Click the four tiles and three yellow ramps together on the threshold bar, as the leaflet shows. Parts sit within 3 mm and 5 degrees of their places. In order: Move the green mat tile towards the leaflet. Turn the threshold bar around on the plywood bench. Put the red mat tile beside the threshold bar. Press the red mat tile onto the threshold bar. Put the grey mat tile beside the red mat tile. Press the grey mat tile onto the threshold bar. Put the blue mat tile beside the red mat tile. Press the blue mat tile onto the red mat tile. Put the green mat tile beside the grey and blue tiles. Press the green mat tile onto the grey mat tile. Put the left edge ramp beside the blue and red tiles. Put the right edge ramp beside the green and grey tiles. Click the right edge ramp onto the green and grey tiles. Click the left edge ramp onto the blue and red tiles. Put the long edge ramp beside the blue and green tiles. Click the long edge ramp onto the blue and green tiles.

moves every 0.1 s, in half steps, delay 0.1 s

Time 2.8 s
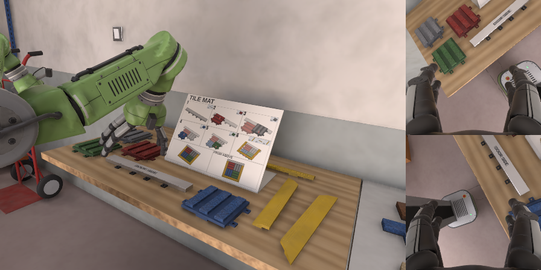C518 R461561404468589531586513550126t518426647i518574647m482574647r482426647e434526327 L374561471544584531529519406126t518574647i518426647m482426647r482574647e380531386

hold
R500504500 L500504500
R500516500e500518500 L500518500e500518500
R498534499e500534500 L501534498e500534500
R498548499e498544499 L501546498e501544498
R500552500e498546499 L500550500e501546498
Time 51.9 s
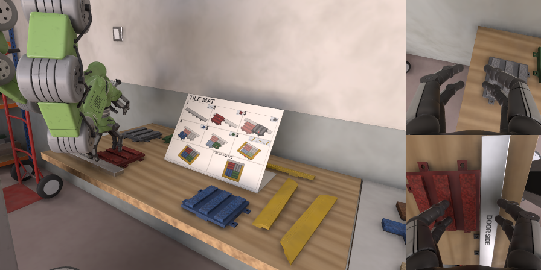C518 R411603488503600505444505417088t519448646i518552647m482552647r482449646e419558410 L398581586526581553591497459036t519526647i518474646m482475646r482526646e349553487

R499520497
R499522497
R500528496498500499500r500499501
R500536496
R500542496i500499501r500498502
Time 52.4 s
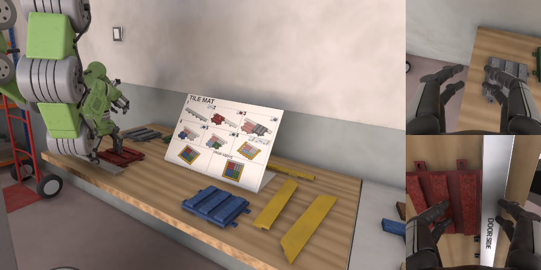C518 R411604488503600506445507417089t519448646i518553646m482552646r482449645e419559410 L398581586526581553591497459036t519526647i518474646m482475646r482526646e349552487

R498548495
R498550495
R500502504500500500500t500501500i500496502m500498501r500498502
Rm500497501
L500502504
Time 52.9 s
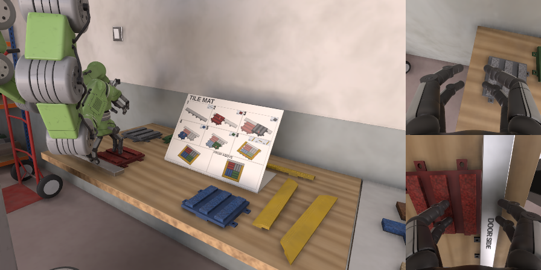C518 R411604489503600506445506417087t519449646i518552646m482551646r482448647e419559411 L398581586526581553591497459036t519526647i518474646m482475646r482526646e349553487

Rm500499500r500501500
hold
R499504497
R499502497
R501500498i500497500
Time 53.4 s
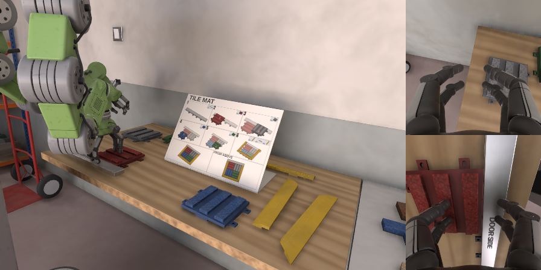C518 R411604489503600506445506417087t519449646i518552647m482551646r482448647e419559411 L398581586526581553591497459036t519526647i518474646m482475646r482526646e349553487

R499498497t500499500i500498500m500502500r500499500
R499490497r500499500
R499484497i500501500
R501482498
R501484498
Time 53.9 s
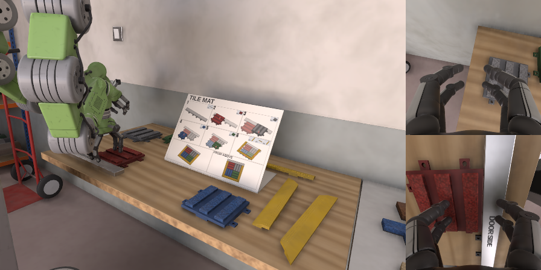C518 R411602489503600506445507417086t519448646i518551647m482552647r482448647e419558411 L398581586526581553591497459036t519526647i518474646m482475646r482526646e348553487

R501490498i500501500
hold
hold
hold
hold
R501486498500502500500t500506500i500494500m500494500r500505500 L508502493500502500500
